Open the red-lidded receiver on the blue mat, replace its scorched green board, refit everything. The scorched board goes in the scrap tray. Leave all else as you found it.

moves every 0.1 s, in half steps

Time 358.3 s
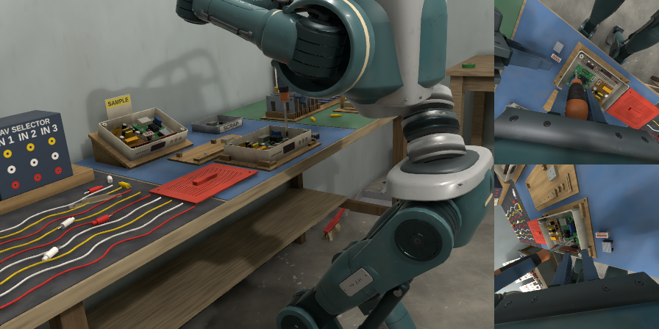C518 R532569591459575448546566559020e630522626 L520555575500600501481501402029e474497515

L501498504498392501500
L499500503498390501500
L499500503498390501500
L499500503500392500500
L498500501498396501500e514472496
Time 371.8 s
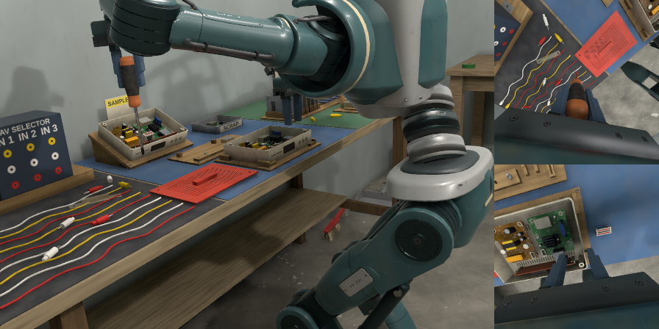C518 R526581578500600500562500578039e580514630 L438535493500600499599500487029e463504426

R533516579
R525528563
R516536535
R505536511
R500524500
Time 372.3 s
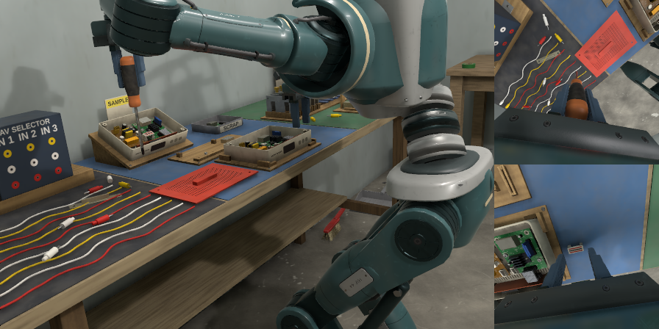C518 R532588592500600501562499578043e593518632 L438535493500600499599500488029e463504426

hold
hold
hold
R499512498498502501500
R499524498
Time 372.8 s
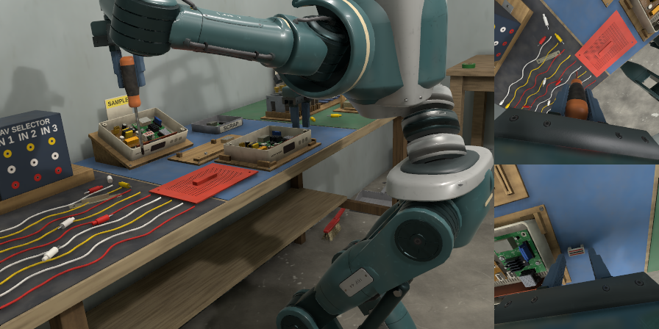C518 R532591591500600500563500578043e593520632 L438535493500600499599500487029e463504427

R500528500498500501500e494504499
R500524500e494504499
R500514500
R500504500
hold
R500498500500500500460
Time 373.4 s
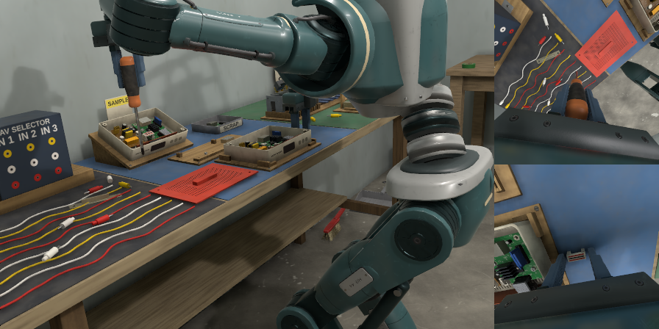C518 R532595591500600500563500578043e592521632 L438535493500600499599500488029e463504426

R500500500500500500460
R500500500500500500460
hold
hold
hold
R500486500
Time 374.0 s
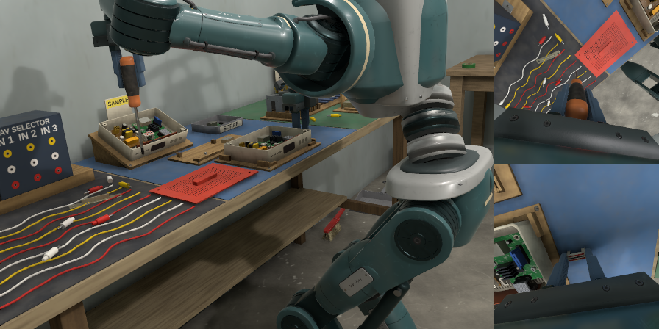C518 R532595591500600500563500578032e592521632 L438535493500600499599500487029e463504426

R500470500
R499448498
R493434493
R478444467
R462466439
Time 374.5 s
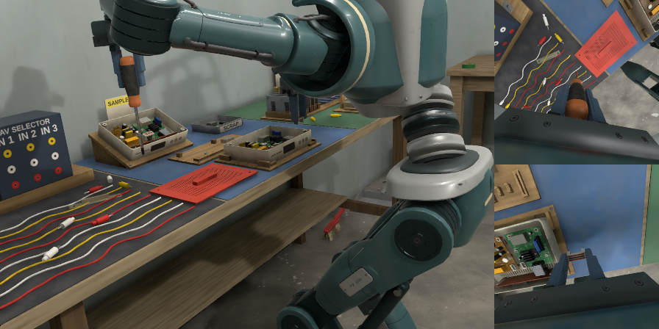C518 R530582588500600500563500578032e590515632 L438535493500600499599500487029e463504426

R451486427e405482479
R448496422
R448500419500500500500
R448504422
R451508427500500500500
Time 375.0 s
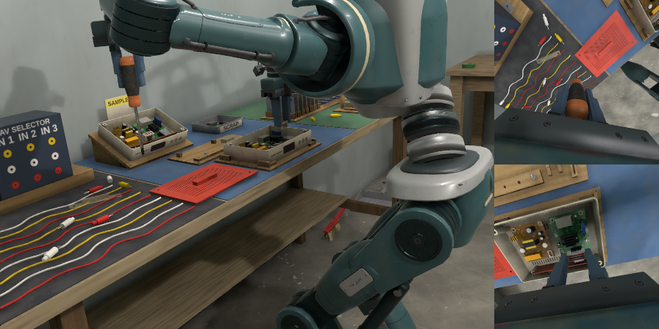C518 R516580567500600501563499578032e563513623 L438535493500600499599500487029e463504427

R460514436
R476524461
R491528487
R499518498
R500506500
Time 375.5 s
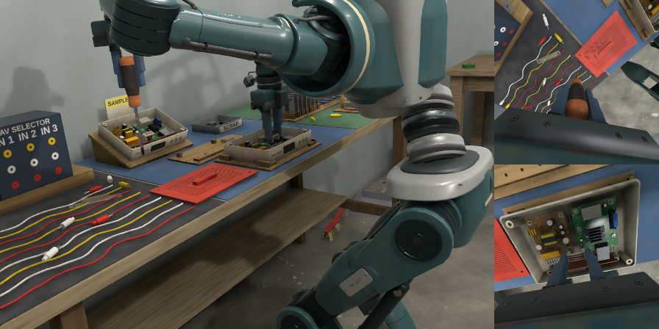C518 R510586557500600500563499578032e553517617 L438535493500600499599500487029e463504426

hold
hold
R501510502500498500500
R501520502
R501524502
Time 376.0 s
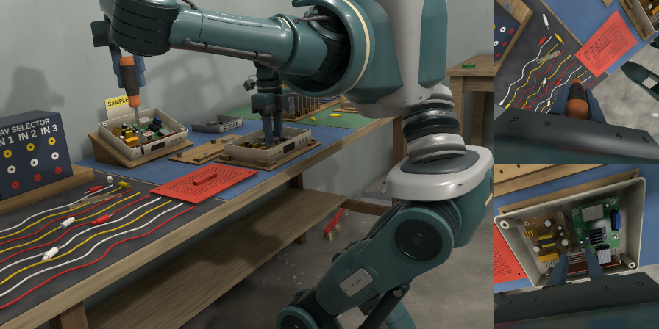C518 R510588558500600500562499578032e553518617 L438535493500600499599500487029e463504426

R500520500
R500514500
hold
R500506500
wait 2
R500514500
R500520500
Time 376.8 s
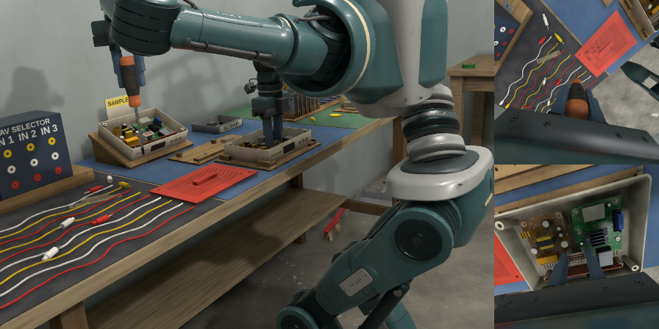C518 R510590558500600501562499578032e552519617 L439535493500600499599500487029e463504426

R501528502
R501534502e496508498
Re495508496
hold
hold
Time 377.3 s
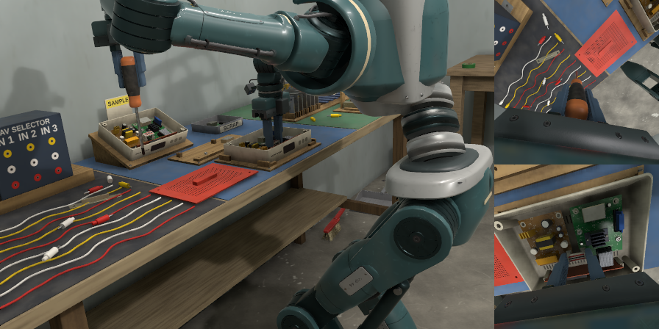C518 R510591558500600501562500578032e552518617 L439535492500600499599500488029e463503426

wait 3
R501522502
R501514502
R499510503
R498506501
R498502501
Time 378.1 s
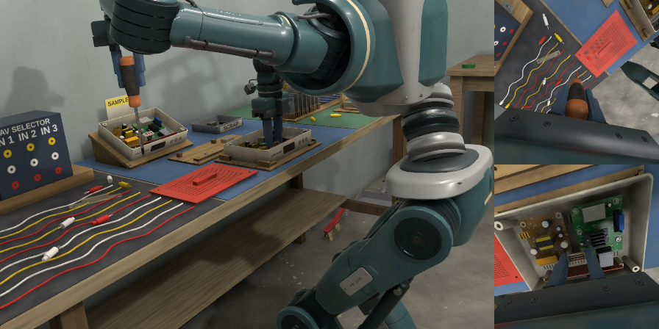C518 R510591558500600501562499578032e552518617 L438535493500600499599500487029e463503426

R500500500
hold
hold
R500500500500498500511
hold
hold
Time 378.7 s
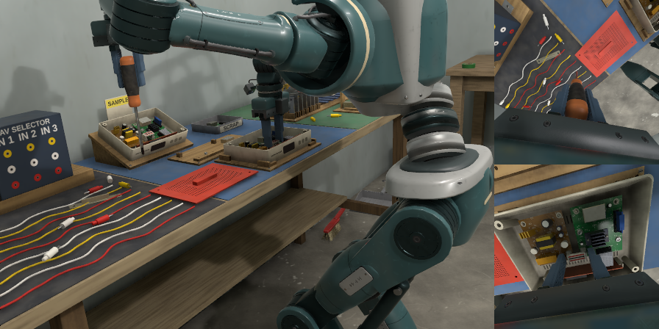C518 R510590558500600501561499579043e552518617 L438535493500600499599500487029e463503426

hold
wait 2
R500476500
R496454505
R476456528
R452470554
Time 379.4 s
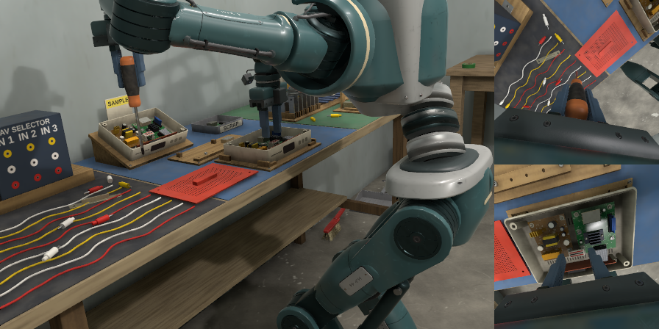C518 R508583560500600501561499579043e554514618 L438535493500600499599500487029e463503426

R439486567500502500500
R433496573500502500503
R433500573
R433502573
R432502574
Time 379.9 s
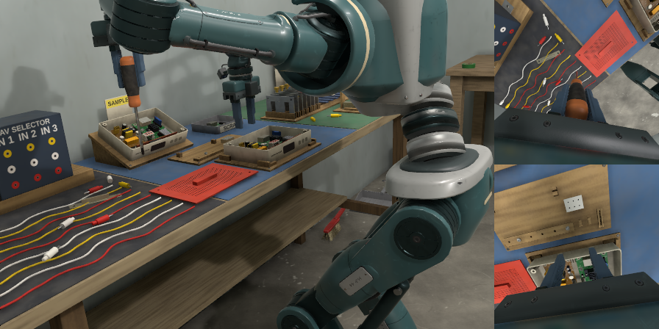C518 R490581580501600500562499578046e553516618 L438535493500600499599500487029e463503426

R433504573
R442514565
R453526553
R474534529
R491536508
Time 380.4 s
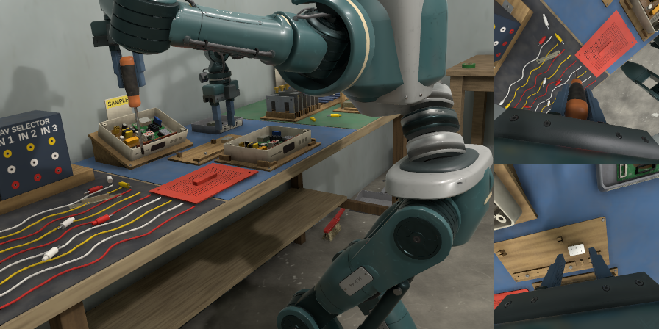C518 R476586595501600500562499578046e548521614 L438535493500600499599500487029e463503426

R500522500
hold
R500502500
hold
hold
